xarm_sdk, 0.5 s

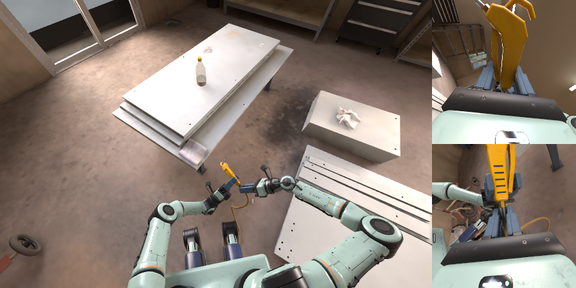R 279 -191 574, 23 78 -58, 55 -60 -58, 16. L 335 -163 582, 38 -72 57, -47 38 79, 43. Camera 32 -12 1423, 53 -9 -84, -17 -99 0
right.set_servo_cartesian([279.1, -190.7, 573.7, -134.9, -34.7, 13.0])
right.set_gripper_position(147)
left.set_servo_cartesian([334.8, -162.9, 581.6, 54.1, -11.4, 35.9])
left.set_gripper_position(389)

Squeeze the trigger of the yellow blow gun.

right.set_servo_cartesian([278.0, -190.1, 574.4, -134.6, -34.5, 12.8])
right.set_gripper_position(4)
left.set_servo_cartesian([335.1, -163.0, 581.3, 54.2, -11.4, 36.0])
left.set_gripper_position(331)
